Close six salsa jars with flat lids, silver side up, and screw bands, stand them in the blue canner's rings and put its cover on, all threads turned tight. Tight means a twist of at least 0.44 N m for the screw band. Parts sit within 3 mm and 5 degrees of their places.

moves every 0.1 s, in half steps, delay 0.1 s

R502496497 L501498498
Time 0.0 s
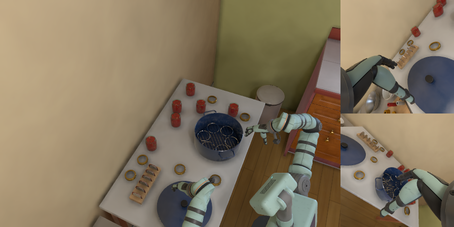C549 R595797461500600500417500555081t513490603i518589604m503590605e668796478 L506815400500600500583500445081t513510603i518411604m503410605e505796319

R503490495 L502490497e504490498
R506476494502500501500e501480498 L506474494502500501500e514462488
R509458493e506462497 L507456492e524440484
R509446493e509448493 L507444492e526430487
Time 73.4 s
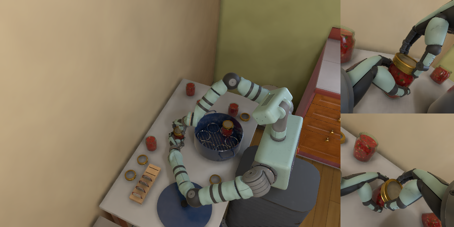C549 R501854520499600499443500582058t513504605i518575606m503574605e570769527 L502867520558532575579500438059t512494604i518423605m503422605e520839406

R504496498
R504496500500504500500
hold
Rt501522498i500488500m501493499
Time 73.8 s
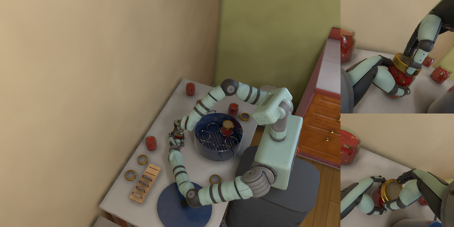C549 R501854520499600500459500591058t512504605i518575606m503574605e569770524 L502867520558532575579500438059t512494604i518423605m503422605e520839406

Rt500508500i500496500m500497500
R503496499500496500500t500499500i500501500m500501500
R503496499500494500500i500501500m500501500
R503496499500490500500t500499500i500502500m500502500
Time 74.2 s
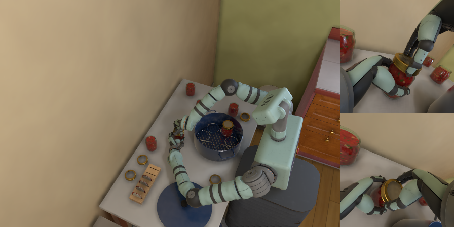C549 R501854520500600500458500591060t512503605i518576606m503575605e569770525 L502867520558532575579500439059t512495604i518423605m503422605e520839406

R503496499500480500500t500498500i500502500m500502500
R504496500500468500500t500495500i500505500m500505500
R503498502500442500500t500493500i500507500m500507500
R502498501500420500500i500504500e527494569
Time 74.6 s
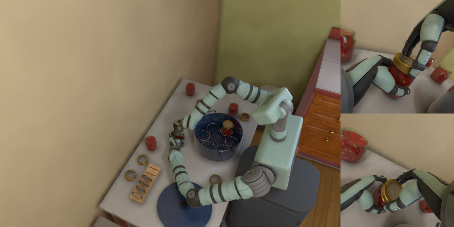C549 R501854520500600500440500580069t512499605i518581606m503580605e572768532 L502867520558532575579500439059t512495604i518423605m503422605e520839406

R504498500500410500500m501503500
R504498500500406500500
R503498502500404500500
R503498502498406499500
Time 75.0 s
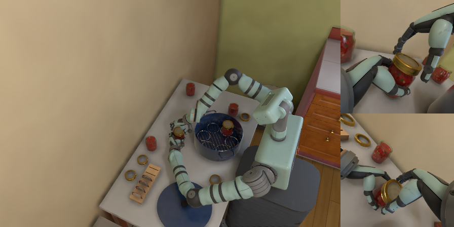C549 R501854520500600501403500524077t512494605i518583606m504584605e579770549 L502867520558533575579500439059t512495604i518423605m503422605e521839406

R504498500497410501500
R503498499499416502500e524588570
R502496501499416502500
R504498505498410499500
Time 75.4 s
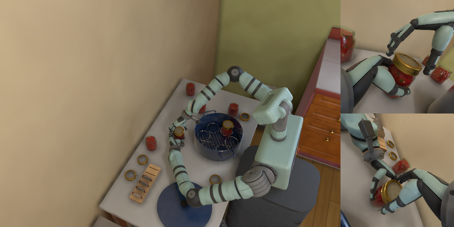C549 R501854520500600502409501459077t512494605i518583606m504584605e583786562 L502867520558533575579500439059t512495604i518423605m503422605e520839406

R503498502498406499500
R503498499497406501500
R503498499497430501500
R504498498499468502500
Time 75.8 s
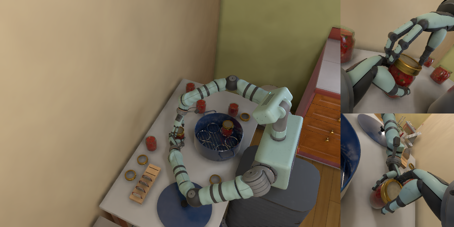C549 R501854520500600500449500414077t512494605i518583606m504584605e581801561 L502867521558533575579500439059t512495604i518423605m503422605e520839406

hold
hold
Ri500501500
R502498501501504498500t501506500i500495500m500494500
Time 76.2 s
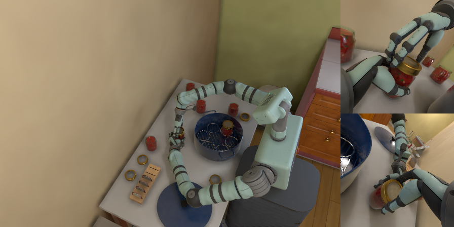C549 R501854520499600500462499408077t512494605i518584606m504584605e579803559 L502867520558533575579500439059t512495604i518423605m503422605e520839406

R503498499501510498500t501512500i500489500m500489500
R503498499500520500500t500511500m500489500
R503498499500536500500t500510500i500491500m500490500
R502496501500562500500t500503500i499500500m500499500
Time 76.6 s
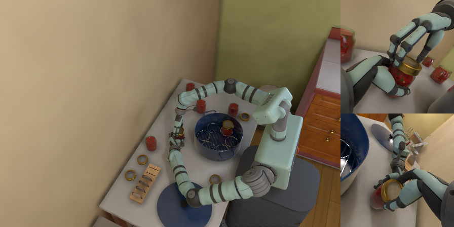C549 R501854520500600500451500413060t513503605i518575606m504575606e581801562 L502867520558532575579500439059t512494604i518423605m503422605e520839406

R502496501502582501500t501513500i499494500m500497499e519436518
R503496499501588503500t501523499i499488500m500493499
R501496498499588502500t501525498i499485500m500492499
R501496498498586499500t501526497i499484499m500490499
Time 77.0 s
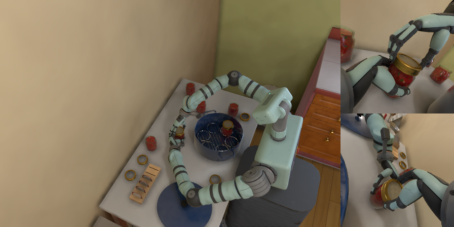C549 R501854520500600501411500455058t513504605i518575606m504575605e583783562 L502867520558533575579500438059t512494604i518423605m503422605e520839406

R501496498498586499500e477434445
R500496500500590500500t502525497
R500496500500594500500i499484499
R500496500501596503500
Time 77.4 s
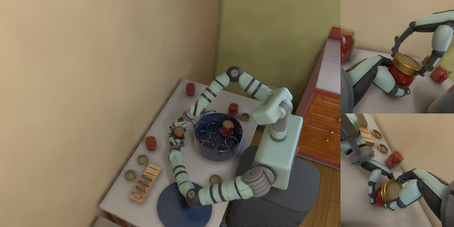C549 R501854520501600500402501520058t513504605i518575606m504575605e578772549 L502867520558532574579500438059t512494604i518423605m503422605e520839406

R500496500501596503500e461484412
R500496500500596500500
R503496499500596500500
R503496499500570500500
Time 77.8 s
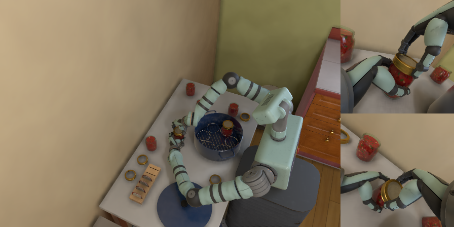C549 R501854520500600500433500574058t513504605i518574606m504575605e572770535 L502867520558533575579500438059t512494604i518423605m504422605e520839406

R503496499500530500500
hold
hold
hold
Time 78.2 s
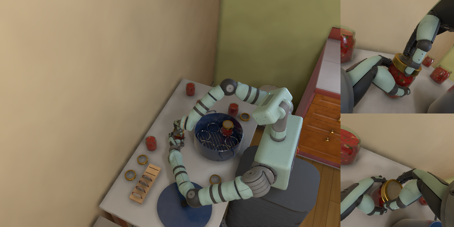C549 R501854520500600500459500591058t513504605i518574606m504575605e569772527 L502867520558532575579500438059t512495604i518423605m504422605e520839406

hold
Rt501518499i499489500m500493499
R503496499500496500500t500505500i500497500m500498500
R503496502500494500500t500499500i500501500m500501500
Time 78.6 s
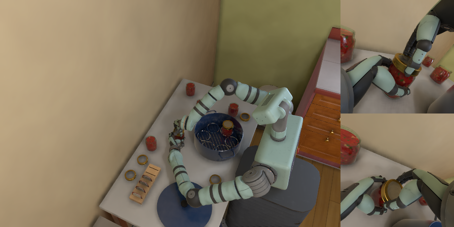C549 R501854520500600500459500591058t513504605i518575606m504575605e569772527 L502867520558532575579500439059t512495604i518423605m504422605e520839406

R503496502500490500500t500499500i500501500m500501500
R504496500500480500500t500499500i500502500m500502500
R503496499500464500500t499498500i500502500m500503500
R503496499499440502500t499494500i500506500m500506500
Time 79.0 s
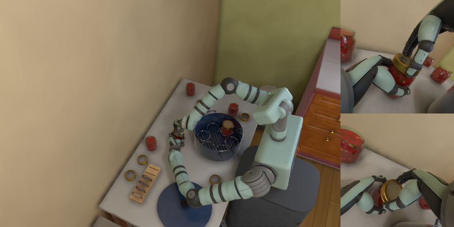C549 R501854520500600500447500585063t514501605i518577606m503577605e571771531 L502867520558532575579500439059t512495604i518423605m503422605e520839406

R503498502499418502500t499494500i500506500m500507500
R503498502500408500500m500505500e535510583
R504498500500406500500
R504496500499404502500
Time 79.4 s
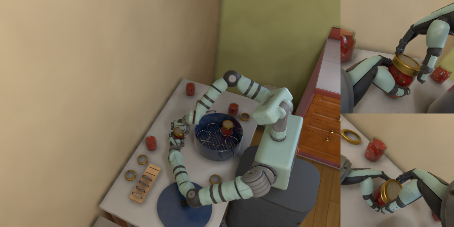C549 R501854520500600500408500539076t513495605i518583605m503584605e577772548 L502867520558533575579500439059t512495604i518423605m503422605e520839406

R503496502497406501500
R504496500498410499500
R502496501499412502500e520580553
R502498501499410502500
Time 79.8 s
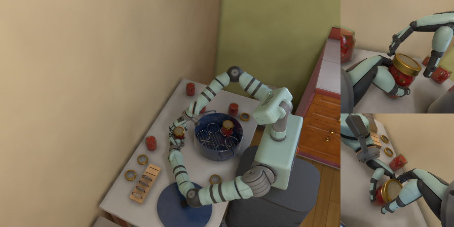C549 R501854520501600501402501479076t513495605i518583605m503584605e582778558 L502867520558533575579500439059t512495604i518423605m503422605e520839406

R503498502498408499500
R502498501498406499500
R503498499497408501500
R504498498499436502500
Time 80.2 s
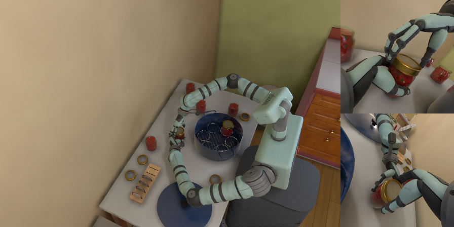C549 R501854520501600500445501416076t513495605i518583605m503584605e580802560 L502867520558533575579500439059t512495604i518423605m503422605e521839406

R504498498499474502500
hold
hold
R503496499502504501500t500501500i500499500m500499500
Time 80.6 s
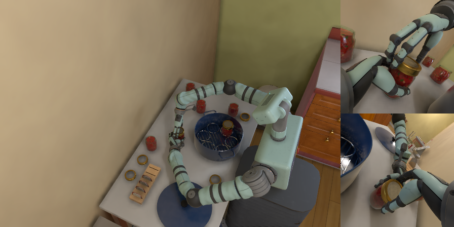C549 R501854520500600499463499407076t513495605i518583605m503584605e579804559 L502867520558533575579500439059t512495604i518423605m504422605e521839406

R501498498502510501500t500507500i500493500m500493500 Lt502464492i500526497m500513498
R501498498500522500500t500512500i500489500m500488500 Lt503459489i499530496m500515498
R503496499500534500500t500511500i500489500m500488500 Lt503457488i499532495m500517498
R502496501500556500500t500504500i500501500m500498500e519464523
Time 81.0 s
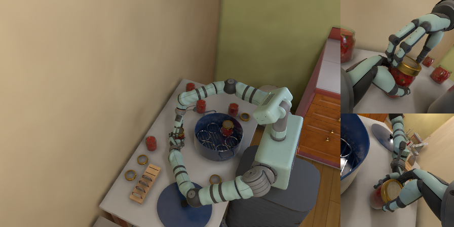C549 R501854520500600500452500412061t513502605i518576606m503576605e581802561 L502867520558532575579500439058t512494604i518424605m504423605e521839406

R502496501500574500500t501514500i499492500m500497499 Lt503459489i499530496
R503496499500582500500t502530497i499481499m500492499 Lt502463491i499527497m500515498
R501496498500582500500t503542492i499472497m500486498 Lt502466493i499525498m500514499
R502496497500582500500 Lt501469494i500523498m500512498
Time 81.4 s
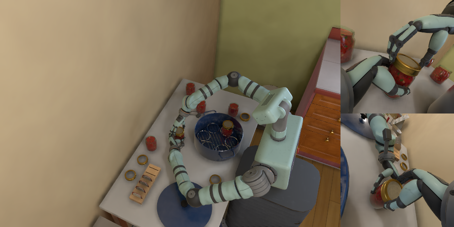C549 R501855520500600500413500451058t512504605i518575606m504575605e583785562 L502867520558533575579500438059t512494604i518424605m503423605e520839406

R502496497500582500500t504542489i498471495m500484497 Lt501472496i500521499m500512499
R501496498499576502500t505542489 Lm500511499
R500496500499568502500t506542489e475472455 Lt501473496
R500496500500564500500 Lt501471495
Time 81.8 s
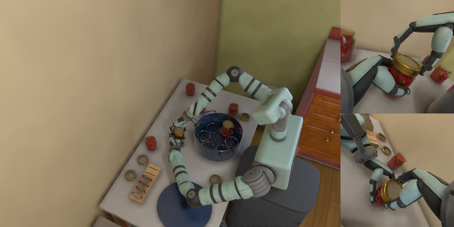C549 R501855520500600500400500506057t512505605i518574606m503575605e579774552 L502867520558532575579500438059t512495604i518424605m503423605e520839406

R502496501500564500500 Lt502467494i499525498m500513499
R502496501500566500500 Lt502464492i499527497m500515498
R502496501500566500500 Lt503462491i499528496
R502496501502564501500t510543489m500485498
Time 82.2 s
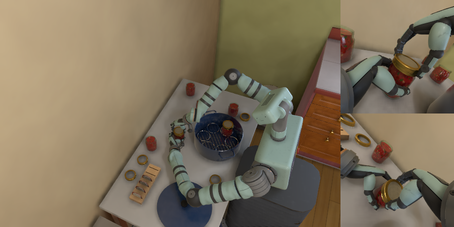C549 R501855520500600499414500551057t507505604i519573606m504575605e574771542 L502867521559533574578500438058t512494604i518424605m504423605e520839406

R502496501502562501500
R503498502500488500500t520542489m498484497 L503496499500500500500
Rt525542490
R506496506
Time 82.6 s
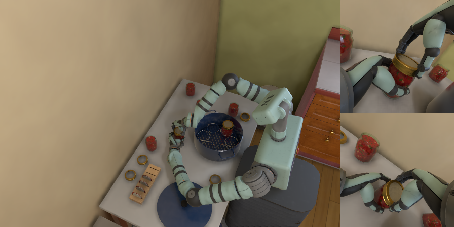C549 R501855520499600500421499561056t505504604i520572606m504574605e574771541 L502867520561532572576499436058t511494604i519424605m504422605e520839407

hold
Rt517544488m499487498
Rt517542490i497476496 Lt504474496i499519499m500511499
Rt517538492i496478497m499489499 L501498498t501492500i500506500m500503500
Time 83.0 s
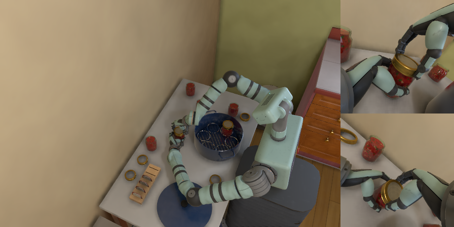C549 R501855520499600500420500559057t509504604i520572606m504573605e574771541 L502867521561533572577499436058t511494604i519424605m504422605e520839407

Rt515535493i496480497m499491499 L498498496t500501500i500499500m500499500
Rt512533494i497481498m499492499 L484496479t500501500i500499500m500499500
R503492499t504531495i498481498m500494499 L469492458499496506500t500501500i500498500m500497500
R503474499500500500500t495528497 L464488451491502520500t500501500i500498500m500497500
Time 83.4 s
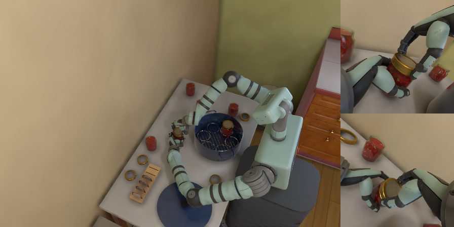C549 R501854520499600499420500560055t527505604i516574605m501571605e574771541 L500867518560533573577499436064t511497604i519421605m504420605e520839404

R504454500500494500500t491527497i501481498 L466486452480510534500t500506500i499495500m500494500
R510424499500482500500t491526498i501482499m502495500 L474482461472516548500t501512500i499491499m500491500
R517402494500470500500t493526497 L481482466467518557500t502509500i499494500m500494500
R532394489500456500500m502494499e553454540 L485478463465520560500t502504500i499499500m499498500e472400493
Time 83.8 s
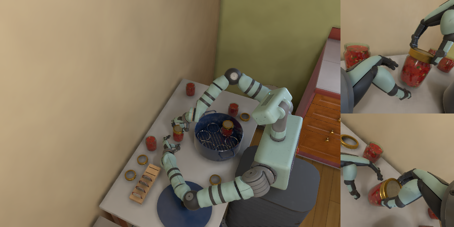C549 R502843519500600500415500552057t519504605i516575605m502573605e580763545 L492865508552561560570510429080t511506604i518413605m504412606e514824398

R546396481500446500500t497526497i500482499e562458548 L483478458465520560500i500502501m499502500e479402492
R563408472498438499500e567472556 L480478451467522560500m500503500e488414493
R577426464498434499500 L477478445467524560500t500499500i500501500e495428485
R589446459500434500500 L473476435467526560500
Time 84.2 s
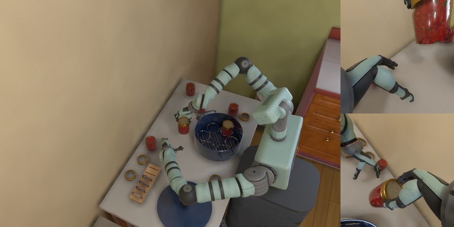C549 R513823515500600500401500513058t515504605i517575605m502574605e595756557 L486862496524591534551518416081t513507604i518414605m503414606e512804395

R598462456500436500500t499525497i500482499m502492499 L471474427468528558500
R603474451498440499500 L465472414472532555500
R605486448498442499500 L460472402475534550500
R605496448499442497500 L455474395478538545500
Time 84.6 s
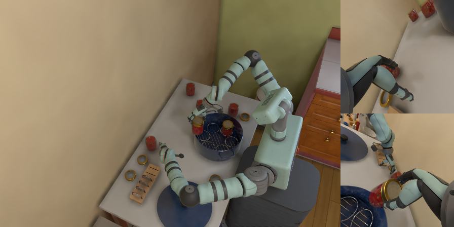C549 R531816506499600500404499472058t514504605i518575605m503574605e605756565 L479858481491599513527515405079t513506604i518415605m504414606e513797387

R601500450499440497500e529516526 L452476395482544538500
R594504455499442497500 L452482400487548530500
R583506461498446499500 L455488411491552523500
R567514470498458499500 L461498433494552515500
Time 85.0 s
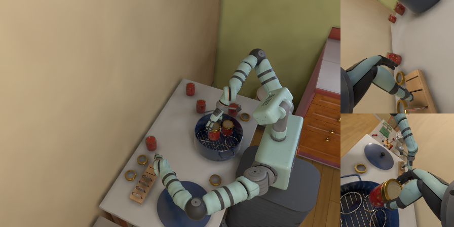C549 R554817495499600500428500430058t514504605i518575605m503575605e613761572 L466853456464593509487504401080t513506604i518415605m504414606e520798371

R550518478499474497500 L467504453497548510500
R531518486499488497500t499525497 L479510476497536505500
R517516491 L491510492498522503500
R509508496 L498504499
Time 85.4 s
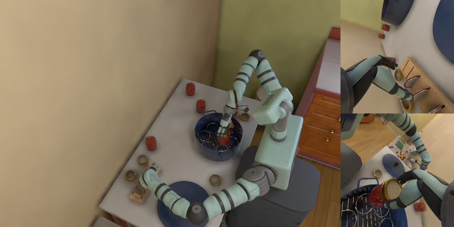C549 R563820491500600500441500419058t513504605i518575605m503575605e612762573 L460855447463591518458501409080t513506604i518415605m504414606e519803372

R505500499500498500500 L502498501499502502500
R504496500
hold
hold
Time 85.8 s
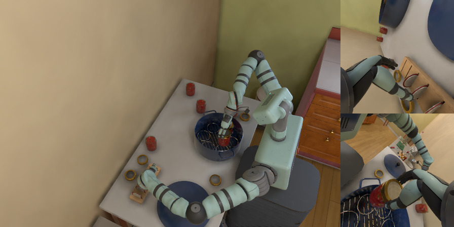C549 R564822491500600500442500419058t512504605i518575605m503575605e612763573 L460856447463591519454500411080t513506604i518415605m504414606e518805373

Rt502525497
hold
R503500499 Lt500495500i500504500m500503499
R503522502 Lt500490500i500510500m500508499
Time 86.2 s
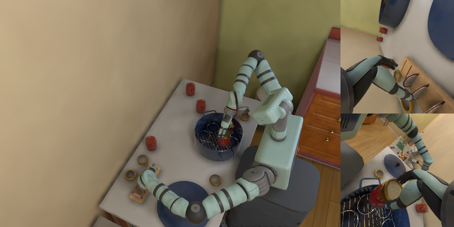C549 R563822491500600500442500419058t512504605i518575605m503575605e611763573 L459856447463591519455500411077t513505604i518416605m504415605e518805373

R503544502 Lt500487500i500512500m500512500
R505562503502500501500 Lt500488500i500512500m500513500
R505574503e471530502 Lt500487500i500512500m500512500
R505572503502500501500t503525497e472538504 Lt500487500i500512500m500512500
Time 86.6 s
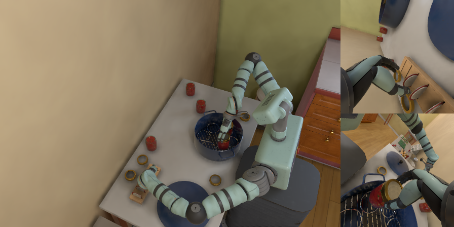C549 R564834491500600500442500419058t512504605i518575605m503575605e608767574 L459856447463591519455500411051t513492604i518430605m504428605e518805373

R507564504 Lt500488500i500512500m500512500e497496505
R508552502502500501500 Lt500499500i500502500m499500500
R506540501 Lt501491498i500506498m500503499
R504530500502500501500 Lt500498500i500503500m500505500
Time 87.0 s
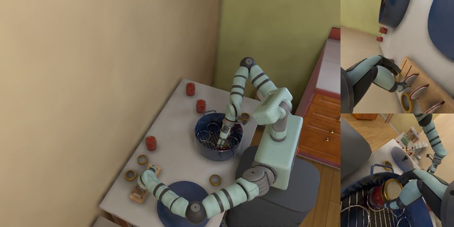C549 R564849492500600501442501419058t513504605i518575605m503575605e602778575 L459856447463591519455500411029t513481604i518441605m503437605e518804373

R504520500502500501500 Lt500495499i500504500m500503500
Lt501488497i500509498m500505499
R503498499 Lt500501500i499500500m500500501
Lt500494499i500504499m500503499
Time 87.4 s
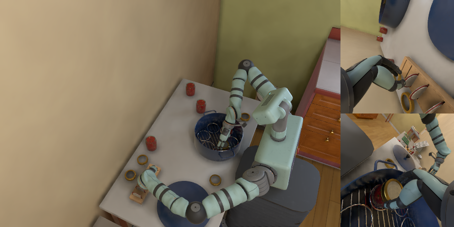C549 R565852492499600502442501419058t513504605i518575605m503575605e601781575 L460856447463591519455500411014t513472603i518448604m504443605e518804373

R502498501 Lt499506502i500495502m500500501
R502500501t501518499i499488500m501494500
Rt500505500i500496500m500498500 Li500496501
R503492499t500499500i500501500m500501500 Li500499500
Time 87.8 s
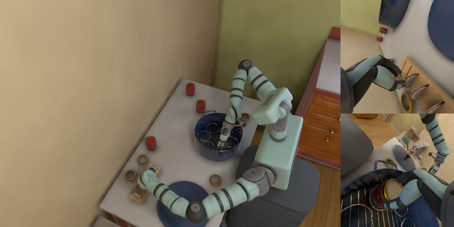C549 R564852492499600502442501419059t513503605i518575605m503575605e601781575 L460856447463591519455500411021t512477604i518444606m504443606e518804373

R503470499t500499500i500501500m500502500
R501444505500502500500t500499500i500502500m500502500
R498422520500508500500t500499500i500503500m500503500
R493412540500512500500t500493500i500507500m500507500
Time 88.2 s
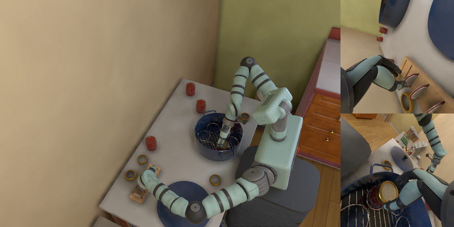C549 R564844493499600502441501420063t513502605i519577605m503577605e603776575 L459856447463591519455500411022t512478605i518444606m504443606e518804373

R484426571500516500500t500489499i499511499m500512500 L504496500
R473448600498518499500t500490499i499509499
R471472617498518499500
R469490621500516500500
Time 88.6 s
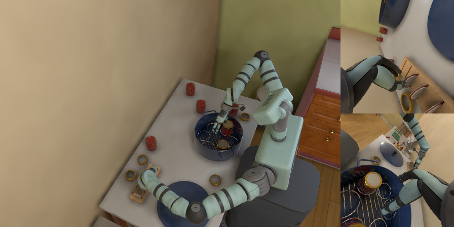C549 R559830510500600501431500428081t513491604i518589604m503588605e621769579 L460856447463591519455500411022t512478605i518444606m504443606e518804373

R469502621500514500500
R470508619500514500500
R470514619503514499500
R470518619503512499500e506516506
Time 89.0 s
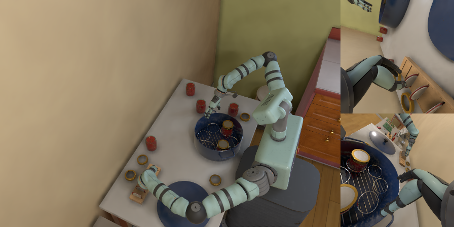C549 R551831540500600500423500436081t513490603i518589604m503589605e634776583 L460856447463591519455500411022t512478605i518444606m504443606e518804373

R468524618500514500500e497516505
R469530616500516500500
R471538613503516499500
R472542602503516499500
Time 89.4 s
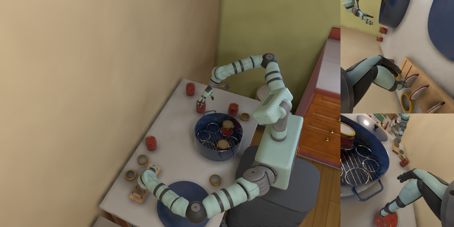C549 R543838565500600499417500445081t513490603i518589604m503589605e633780585 L460856447463591519455500411022t512478605i518444606m504443606e518804373

R479546578502516501500
R486548555502516501500
R494542529502512501500
R498530511
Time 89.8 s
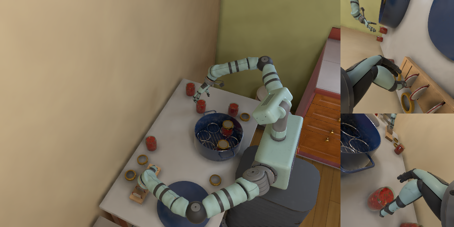C549 R540847578500600499411499454081t513490603i518589604m503589605e630785586 L460856447463591519455500411022t512478605i518444606m504443606e518804373

hold
R501502498501502498500
hold
R501498498500500500500
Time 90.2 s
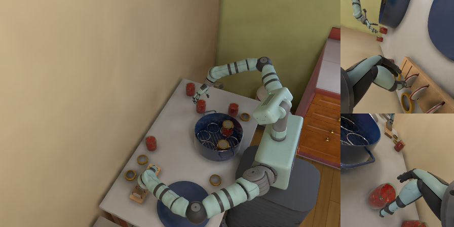C549 R539849579500600500411500455081t513490603i518589604m503589605e629786586 L460856447463591519455500411022t512478605i518444606m504443606e518804373

hold
hold
R504510498t499508501i500497501m500497500 L499510502t500496500i500504500m500504500
R502522497t499513501i500491501m500491500 L496522502500498500500t500494500i500506500m500506500
R501524498t499515501i500488501m500488500 L496526502i500506500m500506500
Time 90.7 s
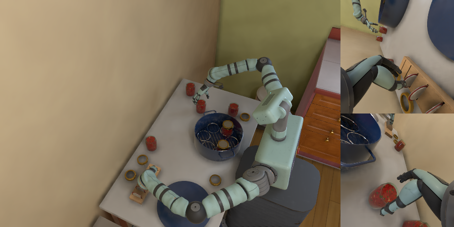C549 R539852578500600500411500455076t513497604i518585606m503585605e629787586 L459858448463591519455500411016t512475605i518447606m504446606e518805374

R500520500t500512500i500489500m500488500 L496522502t500495500i500506500m500506500
R501512498t500512500i500490500m500488500e491504499 L499512502t500495500i500506500m500506500
Rt500501500i500490500m500488500e494498499 Lt500495500i500506500m500506500
Rt500503500i500501500m500501500 Lt500495500i500506500m500506500
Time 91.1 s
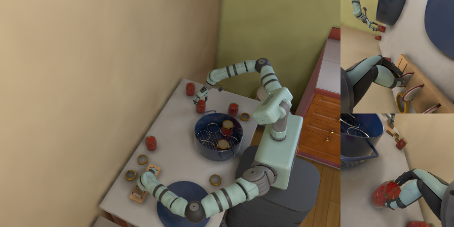C549 R539856578500600500411500455054t513506605i518572606m503572606e628788586 L458862448463591518455500410003t512469605i518454606m504453606e518807375

Rt500508500i500501500 Lt500495500i500505499m500505499
Lt501496499m500501499
Ri500499500m500499500 Lt501493497i500504498m500501498
Rt501505500i500497500
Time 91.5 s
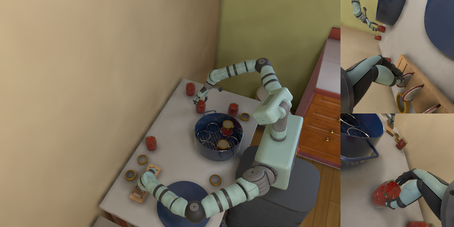C549 R539856578500600500411500455054t512509605i518575606m503576605e628788586 L458862448463591518455500410000t513468605i518456606m503455606e518807375

hold
Rt501510499i500493500m500495499 Lt500495498
Rt501519497i499487500m500493499
R501488498t501525495i499484499m500491499
R497470494502502501500
